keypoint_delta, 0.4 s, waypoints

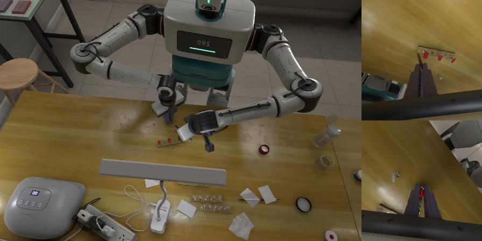R -32 878 495, 0 100 0, 81 -1 58, 11. L 32 805 405, -24 91 33, -81 0 -58, 7. Base. Camera 890, 2 87 49, 100 -3 0

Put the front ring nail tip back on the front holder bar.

R500501500503500503496500497 L507492491504499507493499500 B500500500
